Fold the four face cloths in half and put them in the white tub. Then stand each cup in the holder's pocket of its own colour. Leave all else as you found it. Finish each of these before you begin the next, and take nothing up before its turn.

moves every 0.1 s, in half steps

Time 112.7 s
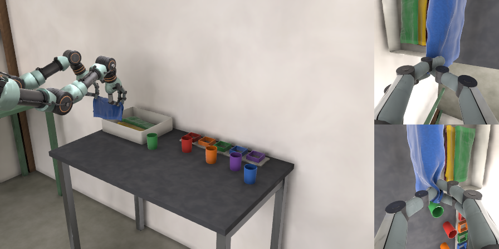C522 R419655696512592538556462574001t500492643i512507648m488512643e376622607 L383655723533592521444537426000t500494641i512504643m488483644e308621658

L503504503 B549491501
B552490501
B553490500
R495494496 L496494494 B550490500
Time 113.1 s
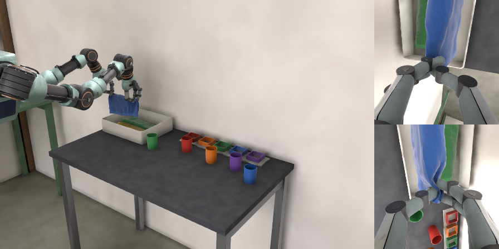C522 R436657712511592538556463574001t500492643i512507648m488512643e392623622 L400657739533592521444537426000t500494641i512504643m488483644e324622673

B546491500
B538492501
B530494500
B519496500
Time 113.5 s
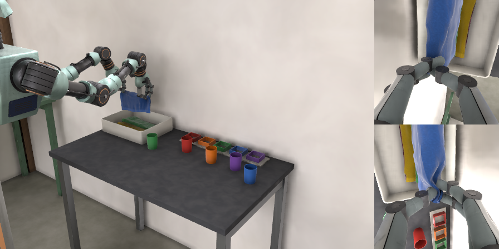C522 R449656724511592538556463574001t500492643i512507648m488512643e404623633 L413657751533592521444537426000t500494641i512504643m488483644e337623684

hold
hold
hold
hold
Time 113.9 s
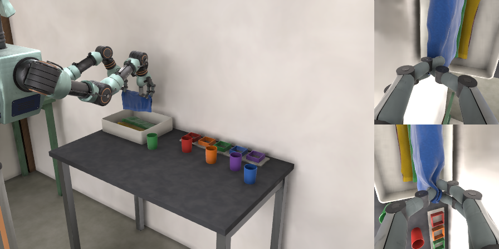C522 R449655725512592538555462574001t500492643i512507648m488512643e406623635 L414656751534592521444538426000t500494641i512504643m488483644e339623685

hold
hold
hold
hold
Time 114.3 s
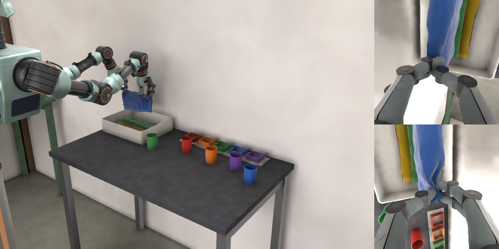C522 R450656725511592538556463574001t500492643i512507648m488512643e406622635 L414656752533592521444537426000t500494641i512504643m488483644e339622685

hold
hold
hold
hold
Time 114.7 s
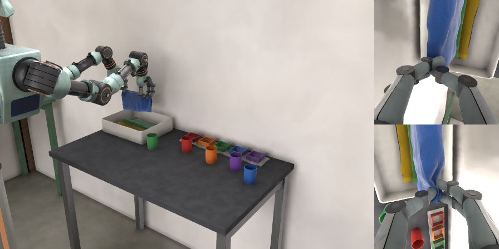C522 R450656725512592538556462574001t500492643i512507648m488512643e406623635 L414656752533592521444537426000t500494641i512504643m488483644e339623685

hold
hold
hold
hold
hold
